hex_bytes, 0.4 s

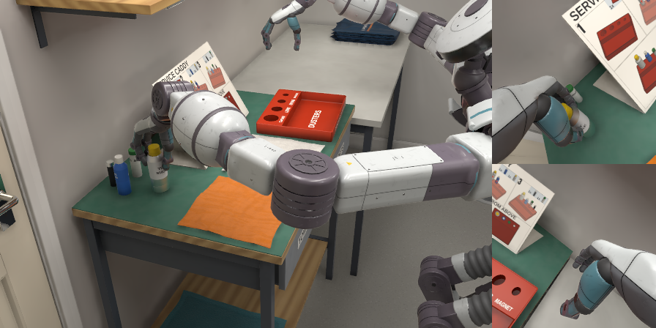R 121 607 1888, 0 100 0, -97 0 23, 86, tips 22 4 154, 30 111 155, 6 111 154. L -264 704 1210, 0 100 0, 79 0 -61, 43, tips 22 -27 153, 30 -91 154, 6 -90 154. Base. Camera 799, -1 51 86, 100 3 0

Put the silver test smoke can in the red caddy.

800800800800800800457800800800800800800800800800A0C8E361A800804864C6F8017EF7FD800800800800800800800800800
